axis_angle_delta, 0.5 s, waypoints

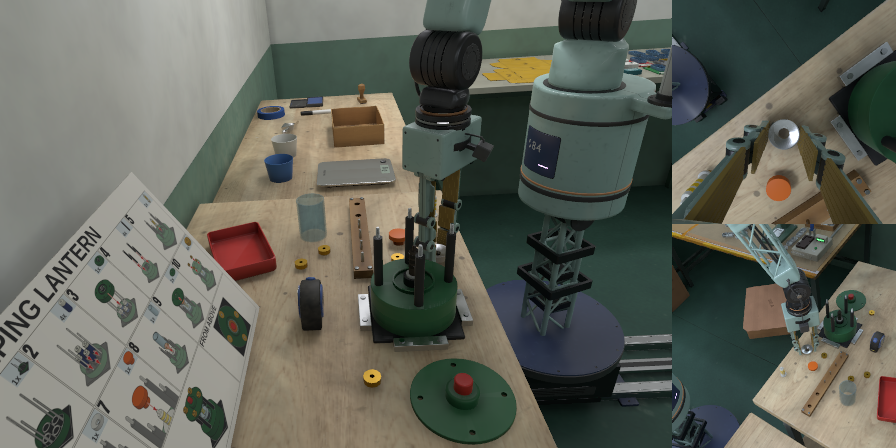R 640 322 30, 0 0 -100, 90 44 0, 47. Base. Camera 1049 998 525, -26 -83 -49, -94 33 -6

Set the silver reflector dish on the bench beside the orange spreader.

position: 0.0 0.0 -0.4; rotation: 0.32 -0.94 -0.06 0.2; gripper: 6.2
base: 0.0 0.0 0.0
